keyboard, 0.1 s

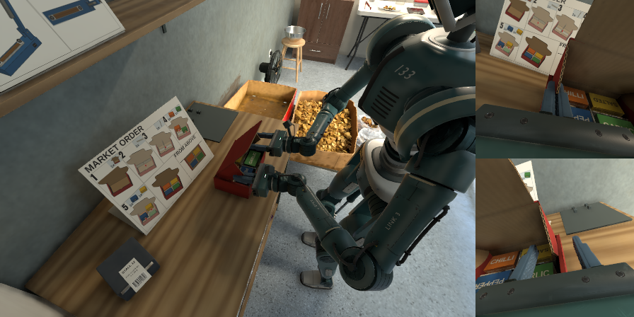R 67 645 688, -91 19 36, 37 1 93, 62. L -6 650 508, -93 19 32, 32 -4 95, 2. Base. Camera 752, 0 74 67, 100 1 0

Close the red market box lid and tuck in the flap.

R> d3 s1
